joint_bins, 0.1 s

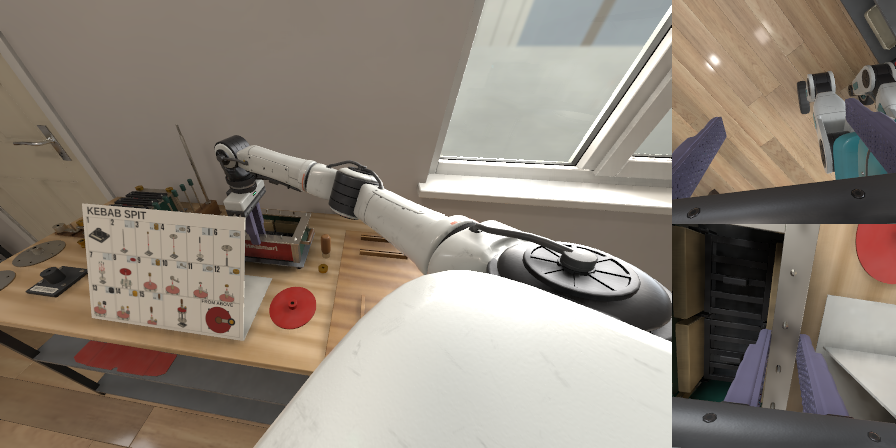R joints 77 30 -63 49 -113 97 165, 620 -327 120, 2 -2 -100, -49 87 -2, 28. L joints 12 127 26 129 -38 92 -135, 248 279 365, 0 0 -100, 0 -100 0, 128. Torso joints 338. Base. Head -52 38. Camera 124 -69 560, 49 -62 -61, -79 -61 0

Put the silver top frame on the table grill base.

128 128 128 127 128 127 128 1 128 128 128 128 128 128 128 255 128 128 128 128 128 128
